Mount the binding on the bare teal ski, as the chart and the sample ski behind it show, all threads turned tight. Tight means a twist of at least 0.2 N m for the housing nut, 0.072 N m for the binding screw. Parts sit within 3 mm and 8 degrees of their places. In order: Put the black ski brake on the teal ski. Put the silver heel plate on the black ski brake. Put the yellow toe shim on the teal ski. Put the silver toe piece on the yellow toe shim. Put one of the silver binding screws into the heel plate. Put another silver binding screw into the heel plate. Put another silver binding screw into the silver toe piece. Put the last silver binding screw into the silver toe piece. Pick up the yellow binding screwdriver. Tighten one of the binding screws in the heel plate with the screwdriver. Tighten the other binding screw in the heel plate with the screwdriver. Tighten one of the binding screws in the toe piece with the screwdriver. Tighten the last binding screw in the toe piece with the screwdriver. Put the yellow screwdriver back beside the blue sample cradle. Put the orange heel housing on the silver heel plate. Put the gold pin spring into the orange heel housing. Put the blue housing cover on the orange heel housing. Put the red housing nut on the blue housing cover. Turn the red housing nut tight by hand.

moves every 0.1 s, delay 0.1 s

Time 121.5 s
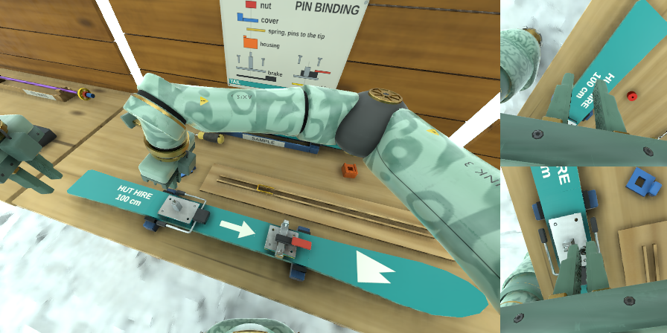C551 R452593312475596507528500596008e539539289 L402580305500600501490499600024e364535228 E500549

R477527469
R486519470
R492507469499496502500
hold
R494495466
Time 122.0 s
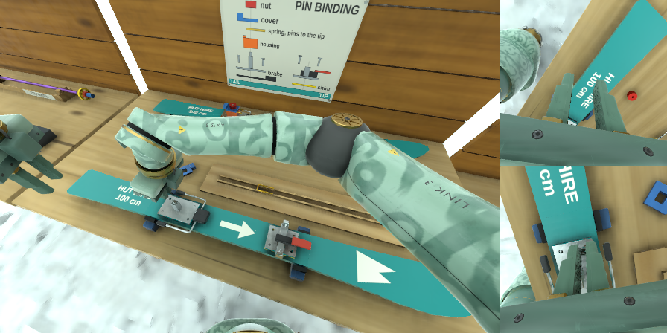C551 R447603312474596508529500596008e534545286 L402580305500600501490499600024e364535227 E500549

R493495465
hold
R493496464498496502500
R494498464498497502500
R494499465499497502500
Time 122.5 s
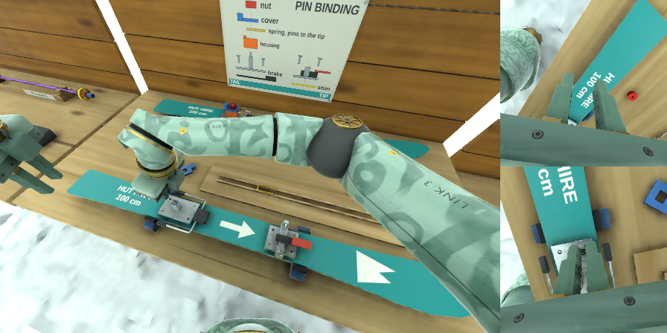C551 R447604312474596508529500596008e534546286 L402580305500600501490499600024e364535227 E500549

R493499465
R492498465
R493497465
R493498466498496502500
R493493466
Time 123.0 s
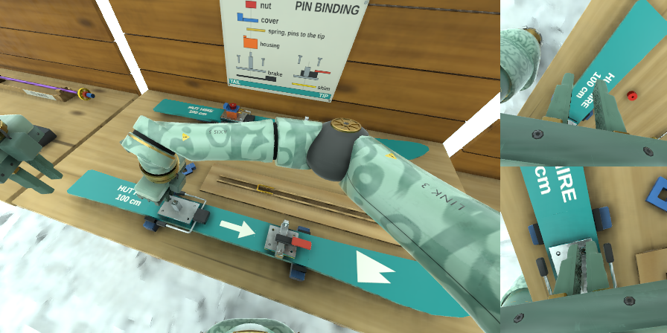C551 R447606312473596508530500595008e534548286 L402580305500600501490499600024e364535228 E500549

hold
hold
hold
hold
hold
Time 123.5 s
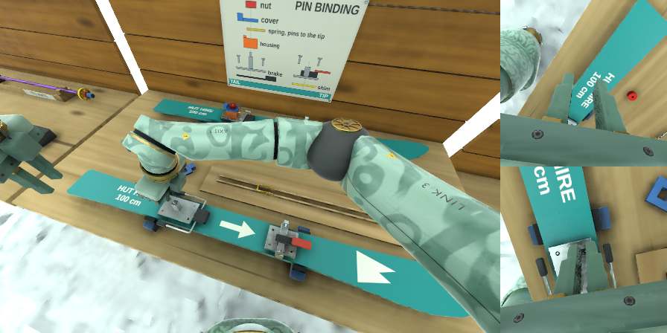C551 R447606312473596508530500595008e534547286 L402580305500600501490499600024e364535227 E500549

hold
R493494465498496501500
hold
R493494464
R494494464
R493494465
hold
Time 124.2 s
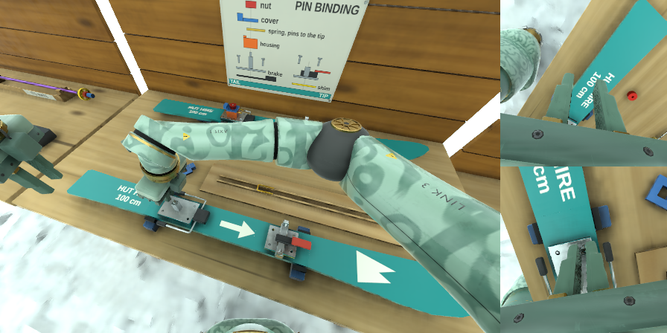C551 R448606312474596508530500595008e535547286 L402580305500600501490499600024e364535227 E500549

hold
R492493465
hold
R492493464
hold
R493494465
hold
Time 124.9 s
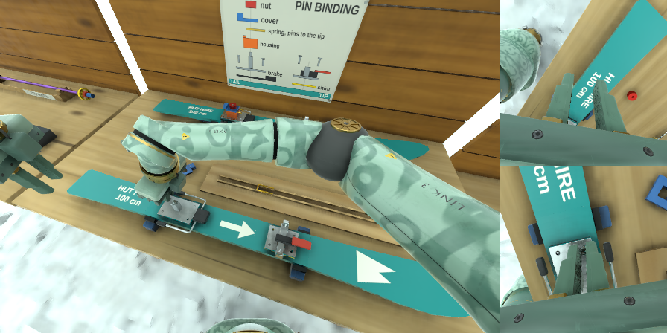C551 R448606312474596508530500595008e534547286 L402580305500600501490499600024e364535227 E500549

hold
R492495465
R492497465
R492498465
R493498465
R493498465
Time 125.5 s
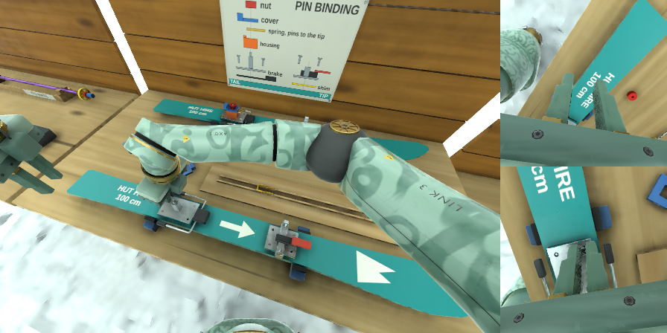C551 R448608312474596508530500595008e534548286 L402580305500600501490499600024e364535227 E500549

R492498464
R492497464
hold
R492493465
hold
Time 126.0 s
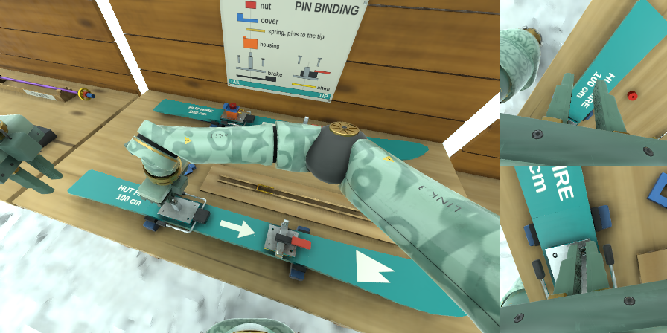C551 R448609313474596508531500595008e534549286 L402580305500600501490499600024e364535228 E500549

hold
hold
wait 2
R492493463
R492494463
hold
